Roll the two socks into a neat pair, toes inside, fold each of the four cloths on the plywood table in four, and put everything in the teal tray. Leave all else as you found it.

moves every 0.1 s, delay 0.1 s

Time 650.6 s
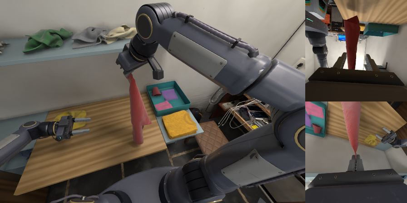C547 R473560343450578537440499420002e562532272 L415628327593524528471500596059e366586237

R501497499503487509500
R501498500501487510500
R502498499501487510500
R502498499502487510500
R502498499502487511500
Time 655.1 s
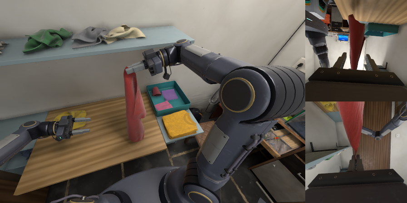C547 R472557344406521472529500404002e546532285 L415628327593524528471500596059e366585237

hold
hold
hold
hold
hold
hold
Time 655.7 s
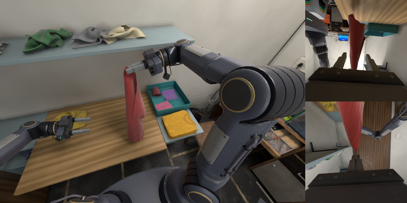C547 R472557344406521472529500404002e546532285 L415628327593524528471500596059e366585237

hold
hold
hold
hold
hold
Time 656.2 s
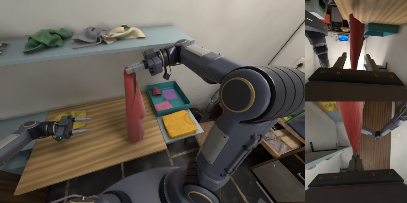C547 R472557344406521472529500404002e546532285 L415628327593524528471500596059e366585237

hold
hold
R498500509 L504501497
R496501518 L508503496500500500497
R495503520 L510504495
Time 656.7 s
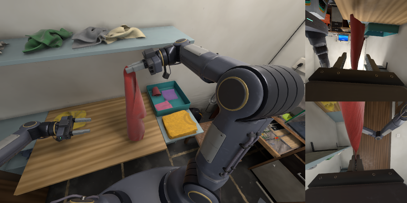C547 R471557347406521472529500404002e544532287 L416629326593524528471500596059e365585237

R496503516 L510504494
R498504510 L512504493
R500505505 L513505492
R501511500 L514506491
R502518495 L515507491
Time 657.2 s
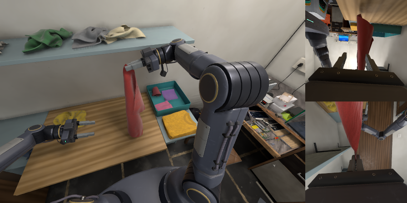C547 R470561353406521472529500404002e538534294 L422632323593524528471500596056e365586234

R504525491e498499499 L518508490
R505529488e498499498 L519508490
R506531485e500499498 L519509489
R506528484 L518508490
R506523483 L517507490
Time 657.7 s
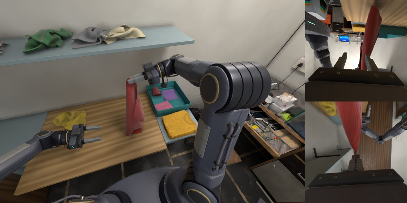C547 R471575348406521472529500404002e538534292 L431637318593523528471500596056e365587233

R506519482 L516507491
R507517480 L515507491
R507515479 L515507492
R508514477 L515507492
R508514476 L514506492
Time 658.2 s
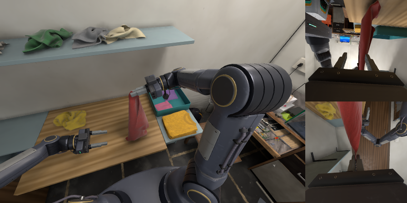C547 R474585338406521472528500404002e542532289 L439641314593524528471500596056e365589232

R509512474 L513506492
R509510473 L513506492
R509508471 L513506492
R509506471 L512505493
R507503481
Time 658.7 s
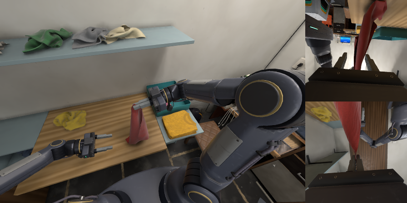C547 R479591323406521472528500404002e555531280 L446644310593524528471500596056e364592231

L503500498
R501500499
hold
hold
hold
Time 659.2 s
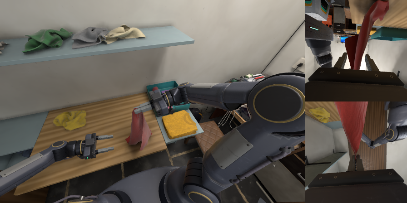C547 R479591321406521472529500404002e557532279 L446645310593524528471500596056e364592231

hold
hold
hold
hold
hold
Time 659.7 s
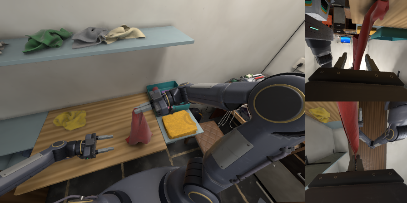C547 R479591321406521472529500404002e557532280 L446645310593524528471500596056e364592231

hold
hold
hold
hold
hold
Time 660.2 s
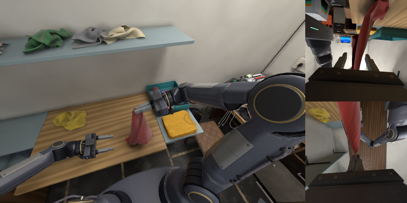C547 R479591321406521472529500404002e557532280 L446645310593524528471500596056e364592231

hold
hold
hold
hold
hold
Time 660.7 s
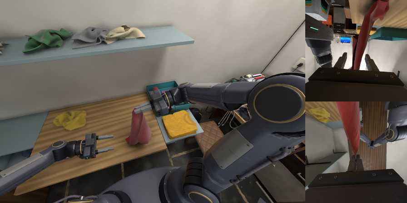C547 R479591321406521472529500404002e557532280 L446645310593524528471500596056e364592231

hold
hold
hold
hold
hold
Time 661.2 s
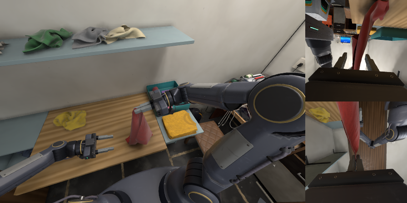C547 R479591321406521472529500404002e557532280 L446645310593524528471500596056e364592231

hold
hold
hold
hold
hold
hold
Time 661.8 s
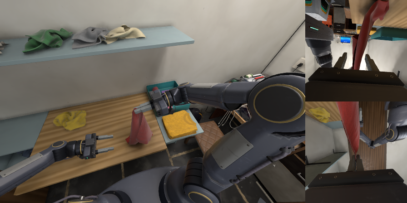C547 R479591321406521472529500404002e557532280 L446645310593524528471500596056e364592231

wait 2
R505504497 L506505499500500500497
R510509495 L512511498500500500495
R513511495 L515514498
R513511495e496500502 L515514498
R513511494e495500502 L515513498500500501497
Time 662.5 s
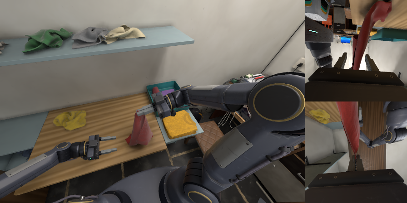C547 R482594320406521472529500404002e557532280 L450648310593523528471500596052e363596234

R512511493 L514513498500500501495
R512511494 L514513498
R512511495 L514514498
R513512495 L515514498
R512510494 L513512498
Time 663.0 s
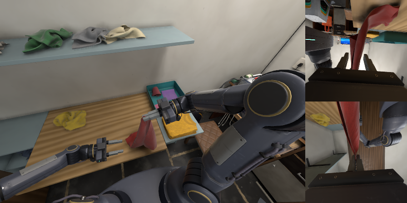C547 R489600318406521472528500404002e556532281 L457656309593524528471500596046e361604239

R508506496 L508507498
L504503498500500500497
L501500499
hold
hold
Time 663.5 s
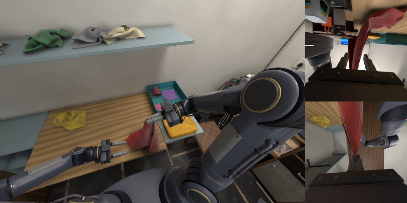C547 R492603317406521472529500404002e555532282 L461660309593524528471500596046e361608241

hold
hold
hold
hold
hold
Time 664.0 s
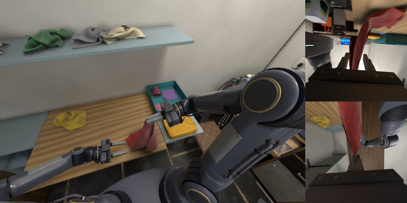C547 R492603317406521472529500404002e555532282 L461660309593524528471500596043e361608241

L500500499
hold
hold
hold
hold
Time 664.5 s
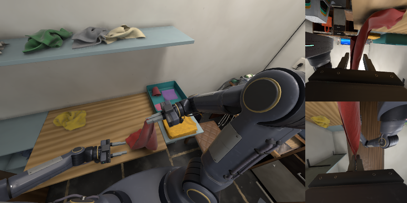C547 R492603317406521472529500404002e555532282 L461660309593524528471500596043e361608241

hold
hold
hold
hold
hold
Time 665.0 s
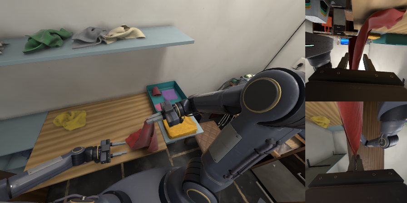C547 R492603317406521472529500404002e555532282 L461660309593524528471500596043e361608241

hold
hold
hold
hold
hold
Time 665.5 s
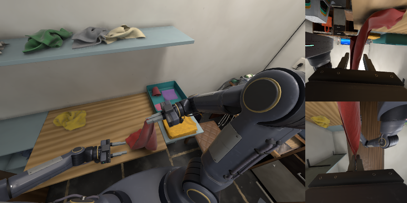C547 R492603317406521472529500404002e555532282 L461660309593524528471500596043e361608241

hold
hold
hold
hold
hold
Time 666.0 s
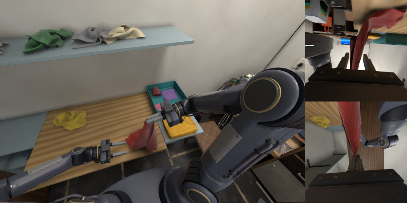C547 R492603317406521472529500404002e555532282 L461660309593524528471500596043e361608241

hold
hold
hold
L483492499500500500497
L465485500
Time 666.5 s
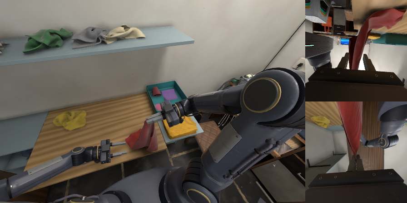C547 R492603317406521472529500404002e555532282 L461660309593524528471500596043e361608241

L456482499
L457482499
L459482500500500500495
L458481500500500500492
L458481500
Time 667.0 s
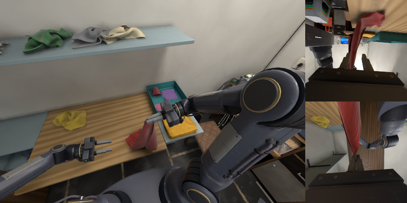C547 R492603317406521472529500404002e555532283 L438650309593524528471500596032e364593228

L459482499
L459482500e504488493
L462484500e504489497
L476490499
L492496499500500500497
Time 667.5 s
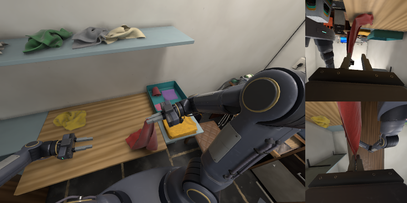C547 R492603317406521472529500404002e555532283 L417642309593524528471500596032e366587225

hold
hold
hold
L501499499
hold
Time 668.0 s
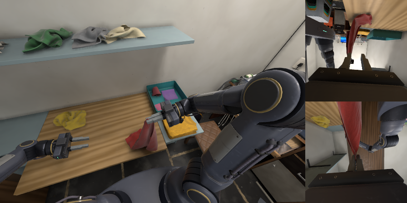C547 R492603317406521472529500404002e555532282 L415641309593524528471500596029e366587225

hold
hold
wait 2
L500498499501500500500
L497496499501499501500
L494493499502498502500
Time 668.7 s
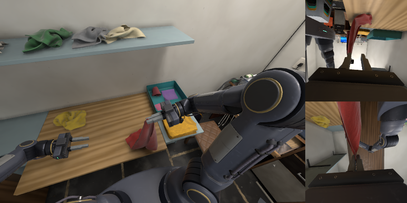C547 R492603317406521472529500404002e556532282 L415640308593524529471499596029e366586224

L492490499503497502500
L490487498504496503500e504494487
L487485497504495504500e506491483
L485482496504495505500e508489482
L484479495505495505500
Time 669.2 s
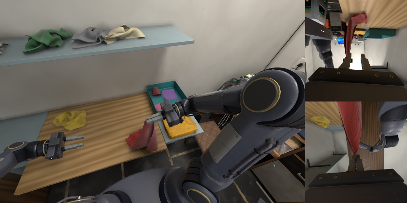C547 R492603317406521472529500404002e555532283 L410636308590527535465493593029e368583219

L484477494506494506500
L483475493506493508500e516481479
L484474492505494509500e518481478
L485473491505494509500e520480480
L486471491505494510500e523476481
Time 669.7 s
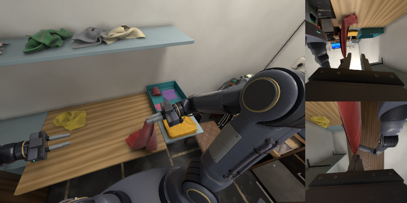C547 R492603317406521472529500404002e555532283 L400624305581534548457479588029e376574208

L488471490504494511500e526475483
L490472491503495512500e528474486
L494474492503496513500
L497475493502496513500
L500478494500497513500
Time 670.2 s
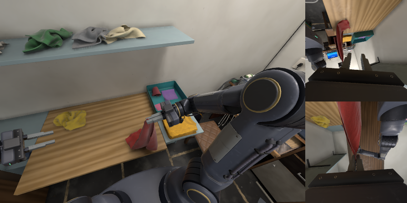C547 R492603317406521472529500404002e555532283 L394608300565548558455463581029e394557199

L502482497498498512500e532472504
L505487500497499512500e531472511
L508491503496500512500e530473515
L510496505494501510500e527476520
L511502506493502509500e525477526
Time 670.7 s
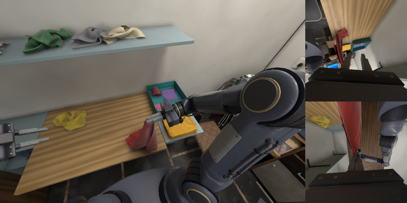C547 R492603317406521472529500404002e555532283 L395601300552563558461458582029e407545203

L512509508492503507500e521480530
L513515509491504505500e516483533
L513520510490504504500e512487536
L512523509490504502500e506490537
L513528507490504499500e501494538
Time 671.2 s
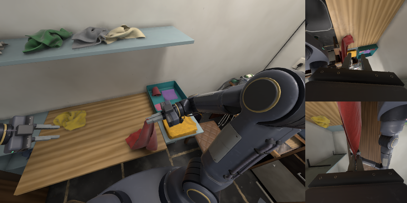C547 R492603317406521472529500404002e555532283 L401606304547577543471467590029e417535219

L514532506490505497500e495498539
L514533505490505495500e490502537
L513533503491504493500e484506534
L515533501492504491500e481509531
L515531499494503490500e478512527
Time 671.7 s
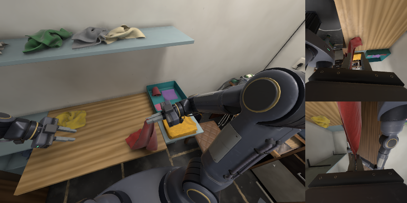C547 R492603317406521472529500404002e555532283 L409625308557579523478488597029e411536242

L516529498495502489500e476515522
L516526498496501488500e473518518
L516523498497501487500e471520515
L515519498498500486500e471522511
L514516498499500486500e471523507
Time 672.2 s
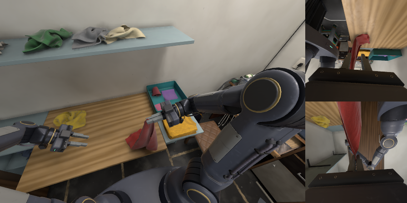C547 R492603317406521472529500404002e555532282 L416638308572568515480499598029e400543250

L513512499501499487500e472523503
L512508499502498488500e474522499
L511506499502498488500e476522496
L509503500502498488500e478522494
L507501501503497489500e480520493
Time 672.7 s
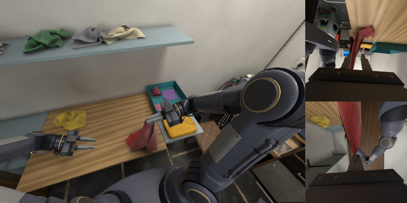C547 R492603317406521472529500404002e555532282 L423645308587547518478503598029e384557250

L506499501503497490500e482519491
L505498501503497492500e485517491
L504497501503497493500e486516490
L502497501503498494500e489513491
L502497500503498494500
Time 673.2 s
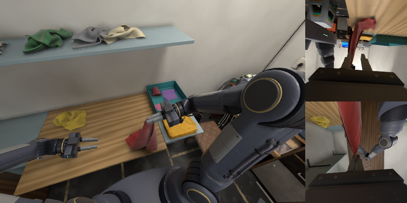C547 R492603317406521472529500404002e555532282 L425645309591532524474502596029e377565246

L501497500503498496500e493509494
L501497500502498497500
L501498500501499498500
hold
hold
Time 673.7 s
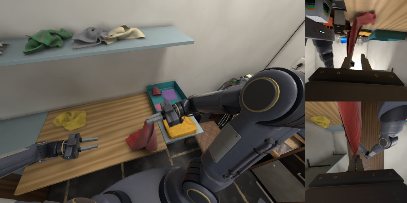C547 R492604317406521472529500404002e555532283 L426644309593524528471500596029e374569243

hold
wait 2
L518507498
L536514496500499499500
L545518496e491518506
L542517496501499500500e490521507
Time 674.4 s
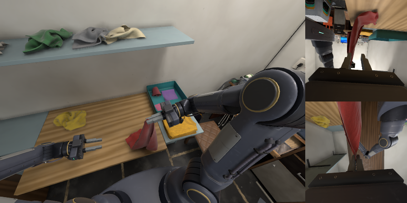C547 R492604317406521472529500404002e555532283 L435648309593523529470501596029e372573245

L543518495501499499500e490524511
L542517495e490527513
L543518496500499500500e490533515
L543517496500498500500
L542517496
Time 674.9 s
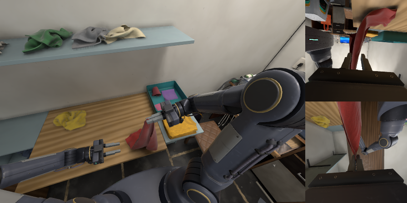C547 R492603317406521472529500404002e555532282 L458657307593522531469500595029e366590252

L539516495500499499500
L526511496
L509503498
hold
hold
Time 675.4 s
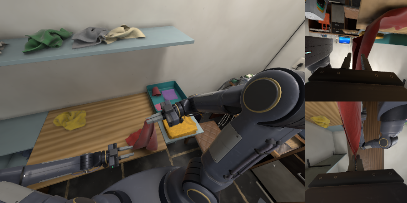C547 R492603317406521472529500404002e555532282 L471663306593520532467500595029e364603255

L515504501500500500505
L530507501501500500509
L535507501
L530506502
L526506503
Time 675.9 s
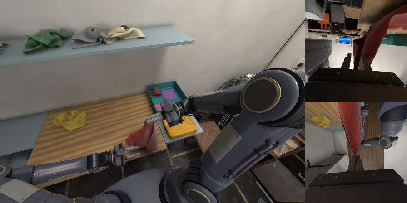C547 R492603317406521472529500404002e555532282 L481665307593520532468500595029e364615259

L521505503
L519504503
L517503504
L514503505
L510502505
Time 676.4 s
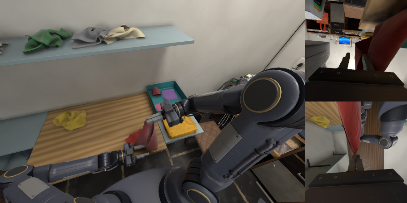C547 R492603317406521472529500404002e555532282 L492668309593520532468500595038e368632264

L505500503
hold
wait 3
L500500499500500500480
hold
hold
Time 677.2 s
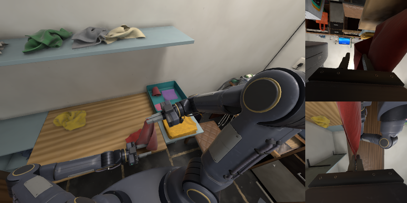C547 R492603317406521472529500404002e555532282 L494669311593520532467500595038e370636266

hold
hold
hold
L501499499500500500482
hold
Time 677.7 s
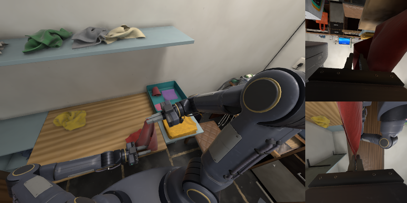C547 R492603317406521472529500404002e555532282 L494669311593520532467500595012e370636266

hold
hold
hold
hold
hold
